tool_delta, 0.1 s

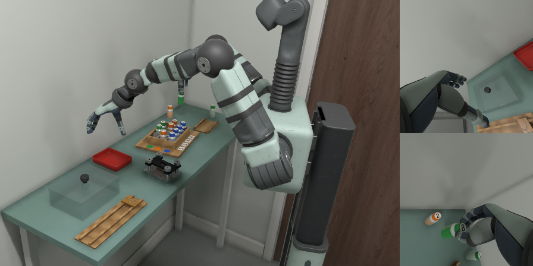R -38 671 1773, 0 100 3, -15 -3 99, 17, tips 13 25 104, 19 54 105, 5 54 105, -8 34 51. L -243 554 1079, 0 100 0, 99 0 -15, 81, tips 13 10 103, 18 -89 104, 3 -89 105, -11 -90 102. Base. Camera 825, 3 45 89, 100 -8 0

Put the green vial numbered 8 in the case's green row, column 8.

R524455499500500491485t501517494i499490497m500491497r500500498 L500500500 B500500500
